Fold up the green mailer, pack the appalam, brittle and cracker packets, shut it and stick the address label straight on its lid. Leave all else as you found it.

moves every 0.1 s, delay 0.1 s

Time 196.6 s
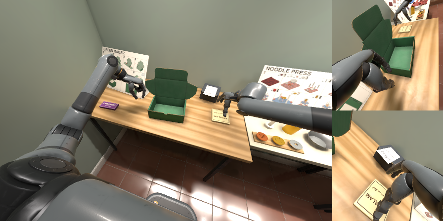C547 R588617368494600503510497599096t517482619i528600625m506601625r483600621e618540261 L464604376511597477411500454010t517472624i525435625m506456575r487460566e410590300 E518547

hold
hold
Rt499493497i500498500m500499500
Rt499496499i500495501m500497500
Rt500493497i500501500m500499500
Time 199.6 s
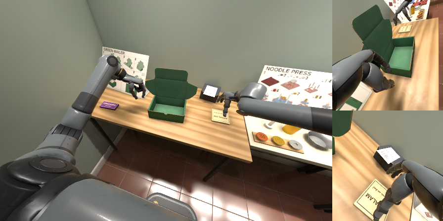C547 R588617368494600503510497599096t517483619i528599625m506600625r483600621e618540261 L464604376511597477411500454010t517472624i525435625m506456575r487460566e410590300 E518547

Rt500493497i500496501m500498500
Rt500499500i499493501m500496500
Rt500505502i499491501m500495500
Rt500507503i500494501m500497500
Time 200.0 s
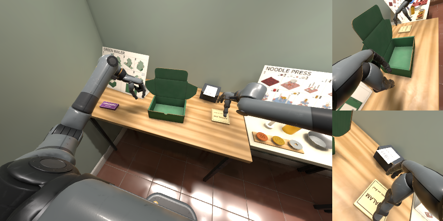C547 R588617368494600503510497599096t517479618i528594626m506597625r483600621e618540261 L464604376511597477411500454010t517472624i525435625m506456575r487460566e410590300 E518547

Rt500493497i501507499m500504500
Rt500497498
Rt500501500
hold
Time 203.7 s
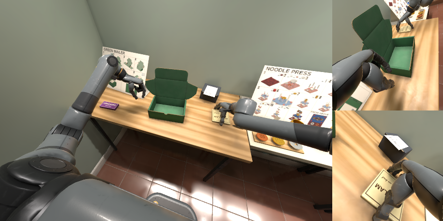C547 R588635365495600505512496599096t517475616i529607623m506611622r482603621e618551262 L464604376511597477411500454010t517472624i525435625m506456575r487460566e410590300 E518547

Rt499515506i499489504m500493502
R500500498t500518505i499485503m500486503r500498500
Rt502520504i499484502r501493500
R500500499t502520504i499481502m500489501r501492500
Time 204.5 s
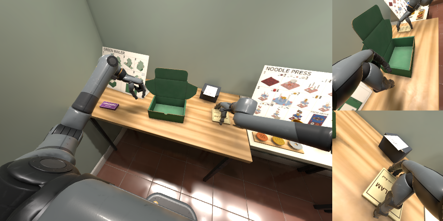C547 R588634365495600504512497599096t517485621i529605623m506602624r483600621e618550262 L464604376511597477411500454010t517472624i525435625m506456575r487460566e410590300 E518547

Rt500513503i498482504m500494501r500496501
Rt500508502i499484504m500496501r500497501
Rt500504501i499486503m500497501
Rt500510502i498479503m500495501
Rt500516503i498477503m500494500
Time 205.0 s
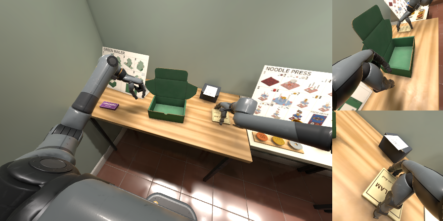C547 R588634365495600504512497599096t517484621i529604623m506603624r483599621e618550262 L464604376511597477411500454010t517472624i525435625m506456575r487460566e410590300 E518547

Rt500517503i498479503
Rt500510502i499484503m500496500
Rt500506501i499486503m500497501r500498500
Rt500503500i499487503m500498501r500499500
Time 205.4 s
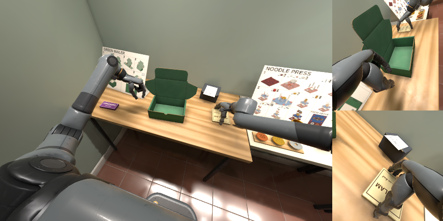C547 R588634365495600504512497599096t517485621i529604623m506603624r483600621e618550262 L464604376511597477411500454010t517472624i525435625m506456575r487460566e410590300 E518547

Rt500504501i499483503m500497501r500498500
Rt500506502i499487503
Rt500503501i500497501m500499500r500500501
Rt500502501i500503500m500501500r500502500
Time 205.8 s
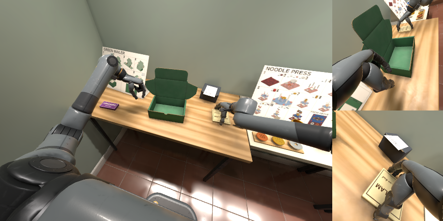C547 R588634365494600504512497599096t516482619i529602624m506602624r483598621e618550262 L464604376511597477411500454010t517472624i525435625m506456575r487460566e410590300 E518547

Rt500501500i500503500m500502500r500502500
Rt500499499i500502500m500503500r500503500
Rt500498499i500502500m500504500r500503500
Rt500495497i500505498m500508498r499507499
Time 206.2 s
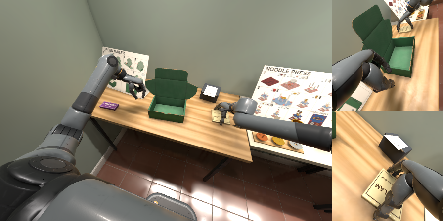C546 R588634365494600504512497599096t516482619i529607623m506604624r482602621e619550262 L464604376511597477411500454010t517472624i525435625m506456575r487460566e410590300 E518547

Rt500495497i501510494m500513495r499511496
Rt501498498i501509495m500512495
R500499500t501501500i501505497m500504498
Rt500502501i500503498m500498501r500502499
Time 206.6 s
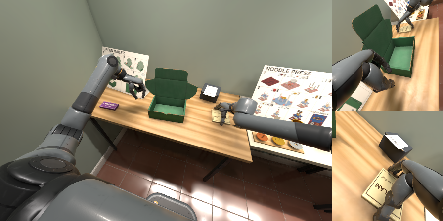C547 R588634365494600504512497599096t517479617i530613620m506617619r481613618e618550262 L464604376511597477411500454010t517472624i525435625m506456575r487460566e410590300 E518547

hold
R500500500500501500500i500503498
R501501500500505500500
R501502500500509500500
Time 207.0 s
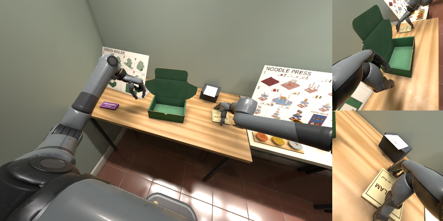C547 R588634365494600504513497599096t517480618i530612621m506614621r481614617e618550262 L464604376511597477411500454010t517472624i525435625m506456575r487460566e410590300 E518547

R501502500500511500500
R501502500500510500500
hold
R500501500
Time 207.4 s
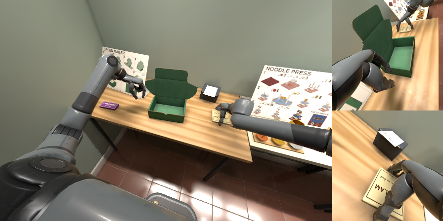C547 R589635365495600504527497596096t517480618i530612621m506614621r481614617e618553262 L464604376511597477411500454010t517472624i525435625m506456575r487460566e410590300 E518547

hold
Rt500505503i499490504m500494503r501494503
Rt500510505m500489504r501489504
Rt500511505m500487504r501488503
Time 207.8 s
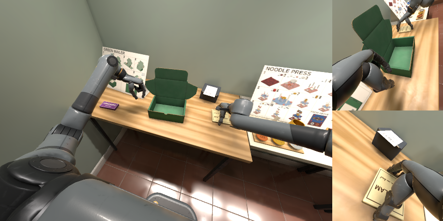C547 R589635365495600505528497596096t517481619i529606623m506613622r482610619e618553262 L464604376511597477411500454010t517472624i525435625m506456575r487460566e410590300 E518547

Rt500501500i500499500m500499500r501495501
Rt500508502i500495502
Rt500516504i499491503m500500499r500497501
Rt501521505i499489503m500497501r500496501
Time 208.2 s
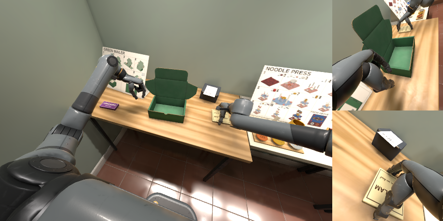C546 R589634365495600505527496596096t516484620i529604624m506610622r482604621e618553262 L464604376511597477411500454010t517472624i525435625m506456575r487460566e410590300 E518547

Rm500496501
Ri499487503m500496501
R501502500i499487503
Ri499487503
hold
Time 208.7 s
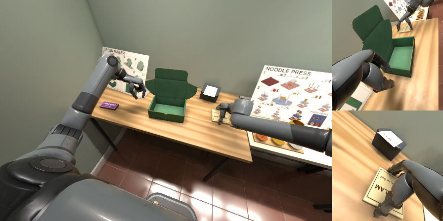C546 R589634365495600505527497596096t517486621i529604624m506608623r482605620e618553262 L464604376511597477411500454010t517472624i525435625m506456575r487460566e410590300 E518547

hold
hold
Rt499516503i499485504r500493502
hold
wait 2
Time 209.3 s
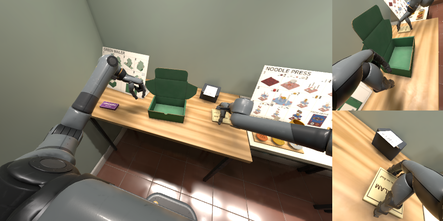C546 R589634365495600504528497596096t517487621i529605624m506607623r482606621e618552262 L464604376511597477411500454010t517472624i525435625m506456575r487460566e410590300 E518547

R500500500
R500495500
R500488500t499514503i499486504m500499501r500494502
R500480500t499513502i499488503
R499471499t499511502i499488503m500501500r500495501e502481497 Le500500500
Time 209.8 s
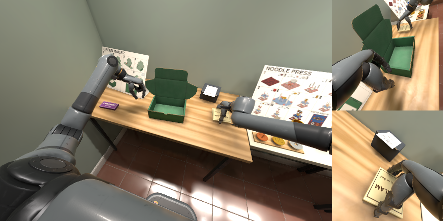C547 R588630365495600504527497596096t517487621i529606624m506606624r482606621e619550261 L464604376511597477411500454010t517472624i525435625m506456575r487460566e410590300 E518547

R500461500
R500465500t499510502i500492501m500491501r500493502
R500482500t500517504i500495499r500495501
Rt500516504m500492501r500496501
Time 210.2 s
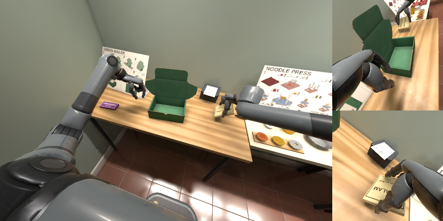C547 R589617365495600505528497596084t517493623i527588628m506600624r482608620e620543259 L464604376511597477411500454010t517472624i525435625m506456575r487460566e411590300 E518547

Rt500512503i500499498m500497501r500500501
Rt499506501i501504498m500500501r500499500
R500505499502500502500t499501500i501505499m500502500r500497501
R501515499505500507500t499498499i501505499
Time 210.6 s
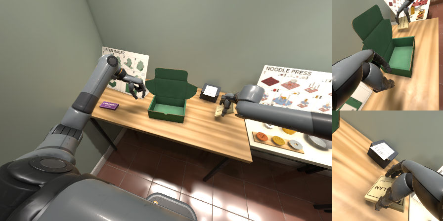C547 R589618365494600506528496596080t518497625i527590625m506599625r481613618e620543259 L464604376511597477411500454010t517472624i525435625m506456575r487460566e410590300 E518547

R503523499507500511500t499498499m500502499r500498501
R503525499507499513500t499498500i500503500r500498501
R502523498507499511500t499500500i500504500m500499500
R501518499506500508500t500498500i501507500m500499500r501491502
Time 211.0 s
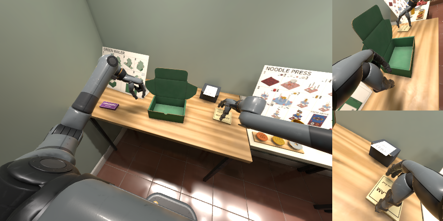C547 R589627365479597514527492596086t517495624i528594625m506601624r482610620e622550256 L464604376511597477411500454010t517472624i525435625m506456575r487460566e410590300 E518547

R501514499504500506500
R501512499503499505500r501493501
R501510498502500503500t500495498i501505499m500507500r500501500
R500510498t500490496i501510496m500515498r499508498
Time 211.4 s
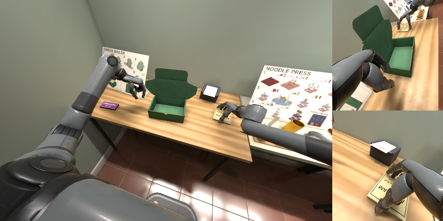C546 R589631365471594521527487595090t517493624i528600625m506599624r482604621e623558253 L464604376512597477411500454010t517472624i525435625m506456575r487460566e411590300 E518547

Rt500485493i501513493m500517495r499513495
R500507500498500501500t500482492i502516490m500521488r498515491
Rm500514490
R500499500t500493496m500505495r499506495
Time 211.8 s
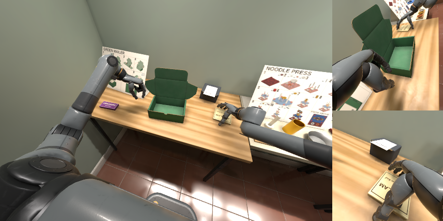C547 R589633364471593520528488595096t517475616i530617616m506622616r481619614e623560251 L464604376511597477411500454010t517472624i525435625m506456575r487460566e410590299 E518547

Rt500497498m500498500r500502499
Rt500498499m500497502
hold
Rr500499500
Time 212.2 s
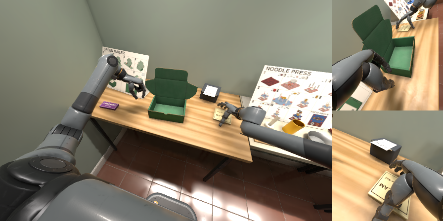C547 R589633365470593520528488595096t517471614i531621614m506623614r480623611e623559252 L464604376511597477411500454010t517472624i525435625m506456575r487460566e410590300 E518547

hold
hold
hold
hold
R500498501498500497500e498491507
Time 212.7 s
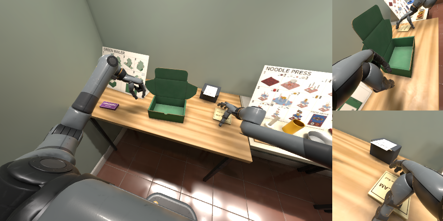C547 R589633365470593520528488595096t517471614i531621614m506623615r480622611e623559252 L464604376511597477411500454010t517472624i525435625m506456575r487460566e410590300 E518547

R499495502495500493500
R498493504493501489500
R499493504493501488500
R499493504492501488500
